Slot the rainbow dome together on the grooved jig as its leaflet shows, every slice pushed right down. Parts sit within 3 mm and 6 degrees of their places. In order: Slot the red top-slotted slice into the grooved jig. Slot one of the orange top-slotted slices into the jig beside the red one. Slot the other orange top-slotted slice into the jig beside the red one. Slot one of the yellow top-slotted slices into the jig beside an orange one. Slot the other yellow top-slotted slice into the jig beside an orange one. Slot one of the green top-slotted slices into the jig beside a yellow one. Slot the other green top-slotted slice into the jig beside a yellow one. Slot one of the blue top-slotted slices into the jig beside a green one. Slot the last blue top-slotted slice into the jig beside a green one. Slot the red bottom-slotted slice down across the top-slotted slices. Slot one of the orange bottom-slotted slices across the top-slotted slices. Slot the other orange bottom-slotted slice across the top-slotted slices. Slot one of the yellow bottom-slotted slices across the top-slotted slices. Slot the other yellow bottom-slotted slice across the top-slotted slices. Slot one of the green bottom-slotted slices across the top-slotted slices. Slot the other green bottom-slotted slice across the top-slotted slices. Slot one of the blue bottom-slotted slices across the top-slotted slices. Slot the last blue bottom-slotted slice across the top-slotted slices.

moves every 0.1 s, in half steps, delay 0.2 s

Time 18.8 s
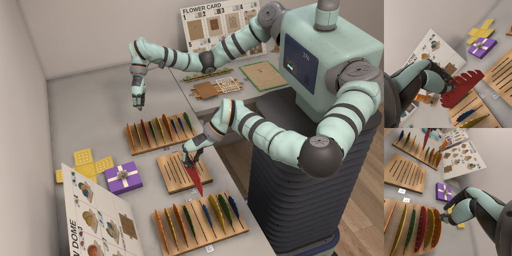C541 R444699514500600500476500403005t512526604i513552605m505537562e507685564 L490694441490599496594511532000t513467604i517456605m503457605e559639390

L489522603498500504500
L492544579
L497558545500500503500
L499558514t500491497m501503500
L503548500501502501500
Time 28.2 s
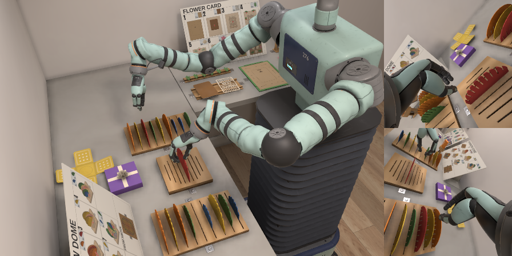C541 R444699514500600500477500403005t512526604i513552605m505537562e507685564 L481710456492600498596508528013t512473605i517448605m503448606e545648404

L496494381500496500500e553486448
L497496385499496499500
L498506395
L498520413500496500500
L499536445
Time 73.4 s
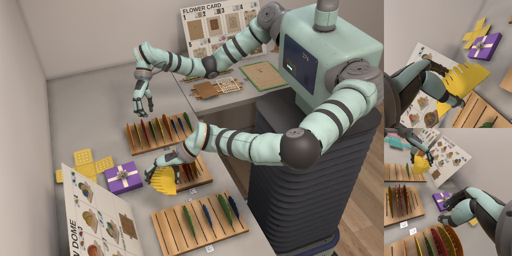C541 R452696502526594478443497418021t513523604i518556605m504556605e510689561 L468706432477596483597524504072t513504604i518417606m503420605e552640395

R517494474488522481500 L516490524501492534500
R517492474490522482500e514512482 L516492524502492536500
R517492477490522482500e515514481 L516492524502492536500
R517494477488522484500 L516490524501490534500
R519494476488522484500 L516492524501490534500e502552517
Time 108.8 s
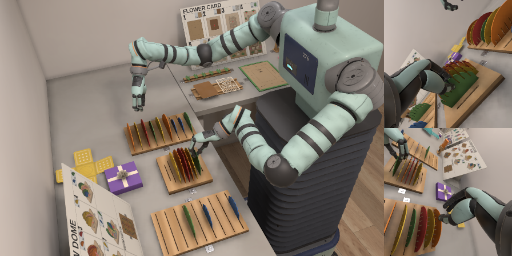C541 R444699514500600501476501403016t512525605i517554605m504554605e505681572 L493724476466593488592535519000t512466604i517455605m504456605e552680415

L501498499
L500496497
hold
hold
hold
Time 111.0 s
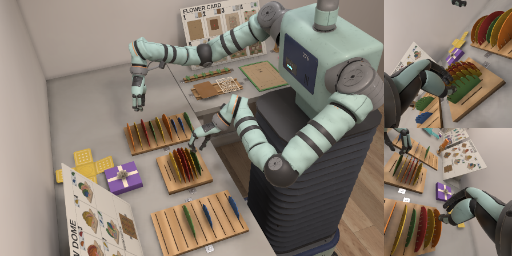C541 R444699514500600501476501403016t512525605i517554605m504554605e505681572 L495717476479597492593523530012t512473604i517448605m504448605e552681416

L503498500500500500500
hold
hold
L503500500
L504502502
L504504502500500503500
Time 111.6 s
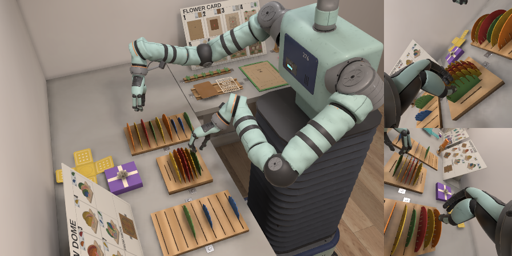C541 R444699514500600501476501403016t512525605i517554605m504554605e505681572 L495717476480598492592521532012t512473604i517448605m504448605e552682417

L501504501
L501504501
L503504500
L504506499
L501508499
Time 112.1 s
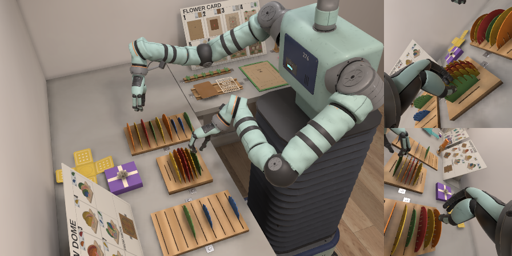C541 R444699514500600501476501403016t512525605i517554605m504554605e505681572 L495719477479598492592522532012t512473604i517448605m504448605e552683417

L501498499
hold
Lm499498502
Lm499498502
hold
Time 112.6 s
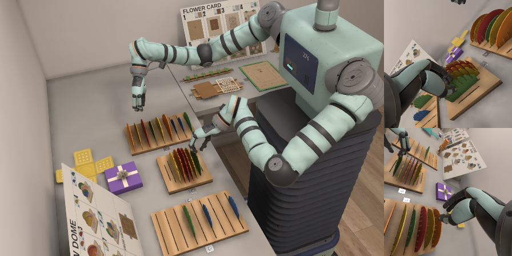C541 R444699514500600501476501403016t512525605i517554605m504554605e505681572 L495719477479598492592522532011t512473604i517448605m504449604e552683418

hold
Lm500498501
L501500499
L500500500
L500500503
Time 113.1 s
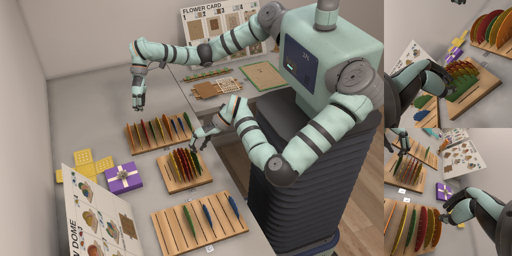C541 R445699514500600501476501403016t512525605i517554605m504554605e505681572 L495719477479597492592522532012t512473604i517448605m503447605e552683418

L501500504
L500500506m501500501
L500500506
L501502501
L501504499
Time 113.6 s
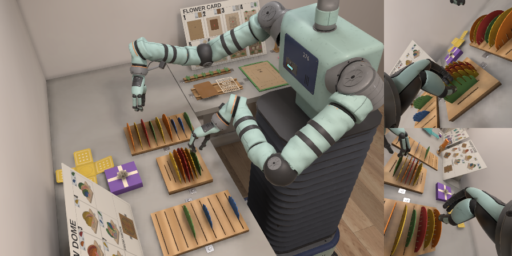C541 R445699514500600501476501403016t512525605i517554605m504554605e505681572 L495719478479597492592522532012t512473604i517448605m503447606e552683419

L503506497501502499500
L504508496
L505510493m500499501
hold
L500498500500500500500m499497502
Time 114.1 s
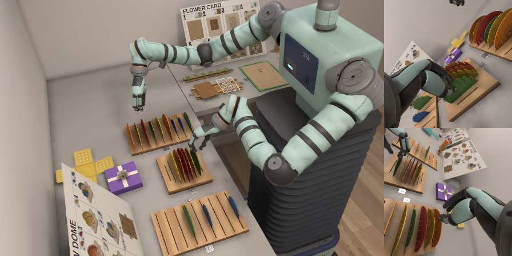C541 R445699514500600501476501403016t512525605i517554605m504554605e505681572 L495719478479597492592522531011t512473604i517448605m504449604e552683418

L500498503m499496503
Lm499496502
hold
hold
hold
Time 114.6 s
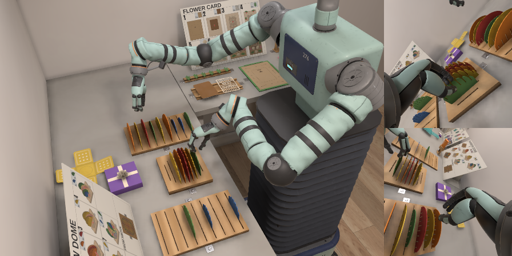C541 R444699514500600501476501403016t512525605i517554605m504554605e505681572 L495719478479597492592523531012t512473604i517448605m503447605e552683419

L501500499m500499501
L500498497496498498500m500500501
L500498494490496498500
L500502494489496499500
L502506493490496501500m501501500
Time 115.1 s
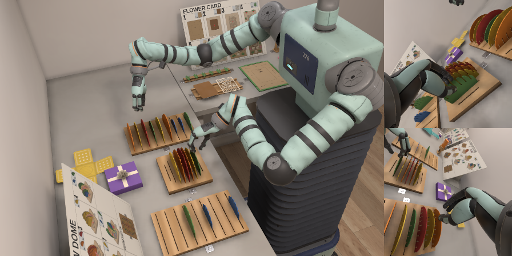C541 R444699514500600501476501403016t512525605i517554605m504554605e505681572 L494718478479597489592523532013t512473604i517448605m503446606e552683419

L503510495
L501498499500500500500
L503496497m500500501
hold
L501498499
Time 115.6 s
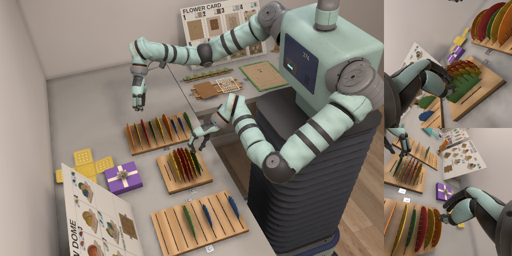C541 R445699514500600501476501403016t512525605i517554605m504554605e505681572 L494719477479596484591525532012t512473604i517448605m504447606e552684422

hold
Lm500500499
hold
L504498499m499500499
L507498499
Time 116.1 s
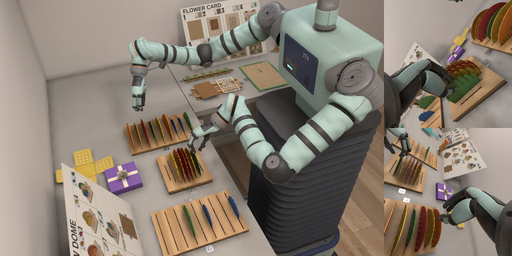C541 R445699514500600501476501403016t512525605i517554605m504554605e505681572 L494719477479597484591525532012t512473604i517448605m504448605e552684421

L508498501
L510496502
L510496502m501500501
L510496502
L506494500
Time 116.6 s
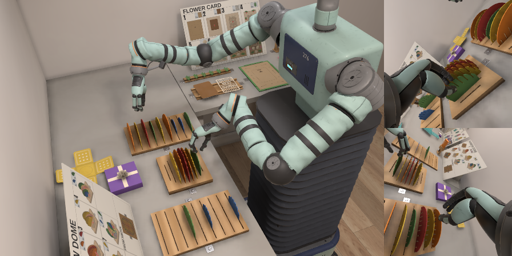C541 R444699514500600501476501403016t512525605i517554605m504554605e505681572 L496719477479597484591525532012t512473604i517448605m503448605e552685421

L503492500
L501492499
L497492497
L495494497
L493496495
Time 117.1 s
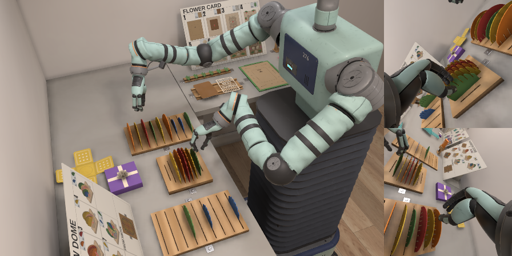C541 R444699514500600501476501403016t512525605i517554605m504554605e505681572 L496718478479597484591525532012t512473604i517448605m504448606e553686422

L496498496
L499498499
hold
hold
hold
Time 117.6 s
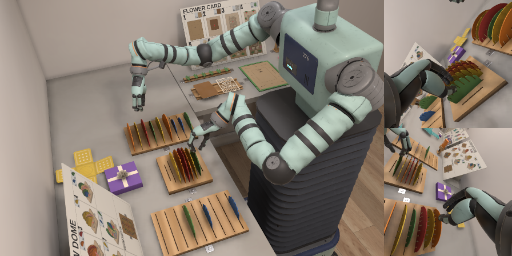C541 R444699514500600501476501403016t512525605i517554605m504554605e505681572 L494718477479597484591525532012t512473604i517448605m504448606e552685421

L500498497
L496498496
L495500494
L497504497
L501506499
L503508500
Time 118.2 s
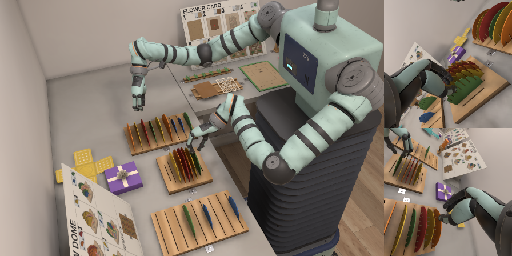C541 R444699514500600501476501403016t512525605i517554605m504554605e505681572 L493718476480597484591525532012t512473604i517448605m504448606e552684421

L503508500
L503508500e496494501
L503508497
L503508497
L501496499m499499500
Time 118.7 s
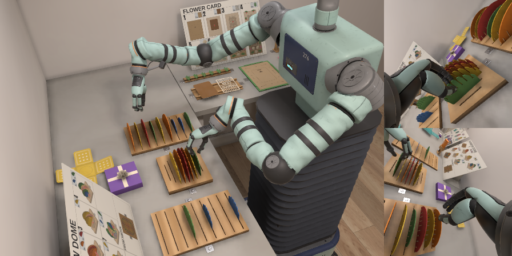C541 R445698514500600501476501403016t512525605i517554605m504554605e505681572 L493721476479596484591525532012t512473604i517448605m504449605e552684421

hold
hold
hold
hold
hold
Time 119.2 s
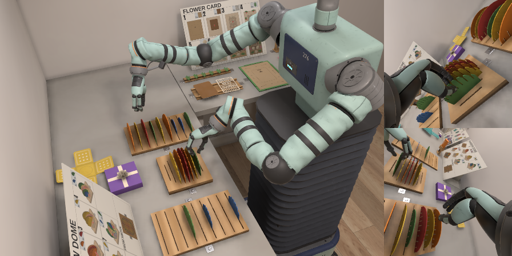C541 R444699514500600501476501403016t512525605i517554605m504554605e505681572 L493721476479596484591525532011t512473604i517448605m503449605e552684421

Lm501499501
L504498499
L508498501499500501500
L508502501497500505500m500499500
L507504502496500511500
L506504500
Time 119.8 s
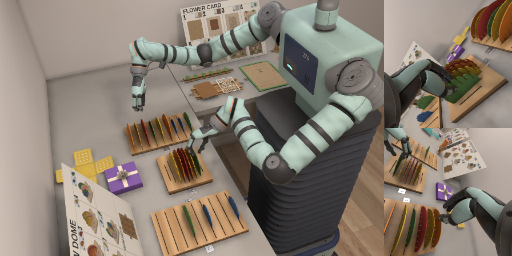C541 R444699514500600501476501403016t512525605i517554605m504554605e505681572 L494721476479596483591525532012t512473604i517448605m504448606e552685421

L504504499
hold
hold
hold
Lm499500500
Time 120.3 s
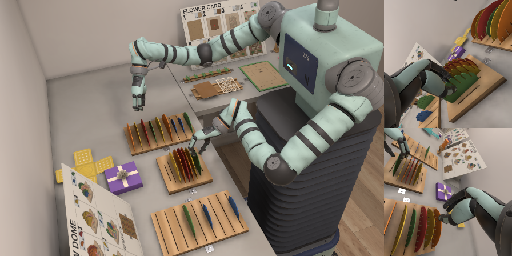C541 R444699514500600501476501403016t512525605i517554605m504554605e505681572 L494722477475595482590530531012t512473604i517448605m503448605e553686421

hold
L501498499
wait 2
L500498497t500498500i500503500m501503500
L497498497t500497500i500505500m501505500
L497498497
L499498499t500497500i500505500m500499500
L499498499t500497500i500505500
Lt500497501i500505500
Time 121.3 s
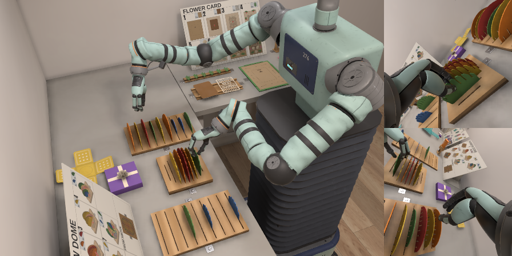C541 R444699514500600501476501403016t512525605i517554605m504554605e505681572 L493722476474595482590530531005t512471604i517452605m504452605e553685421

Lt500497500i500501499
Lt500496500i500500499
Lt500498499i500505498m500498501
Lt501494498i500507498m500499501
Lt501492497i500508497m500500501
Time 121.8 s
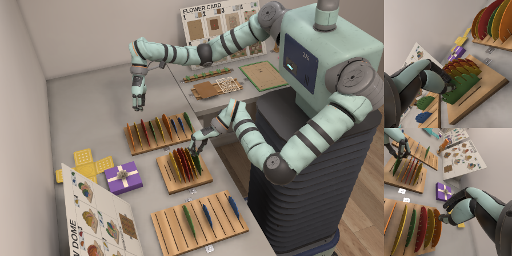C541 R444699514500600501476501403016t512525605i517554605m504554605e505681572 L493722476474595482590530532000t512467605i517455606m504454604e552685421

Lt501491497m500499500
Lt501492497
L503494500
L501490501499500501500
L501490504498500507500
L502492506498500510500
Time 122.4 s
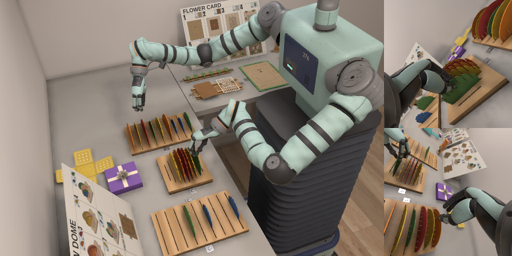C541 R444699514500600501476501403016t512525605i517554605m504554605e505681572 L493722476475595482590530532000t513466604i519456606m504454604e552685421

L504496504
L503496503
L501498501
hold
hold
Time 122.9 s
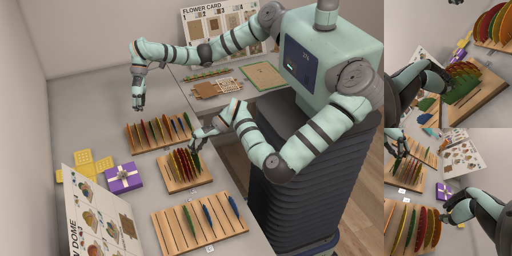C541 R444699514500600501476501403016t512525605i517554605m504554605e505681572 L493721477470593480588535531000t513466604i519456606m504453604e553686423

hold
L501494499501500499500
L501492499502500496500
L500492497502500490500e492488497
L502492496504500486500e490486495
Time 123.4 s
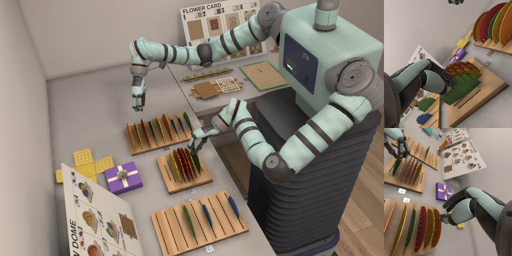C541 R444699514500600501476501403016t512525605i517554605m504554605e505681572 L493721477471594481589534531000t513466604i519456606m504453604e552686423

L502488496508500488500
L503484495510500491500
L505484493513500494500
L506484495514502498500
L506484495511500501500
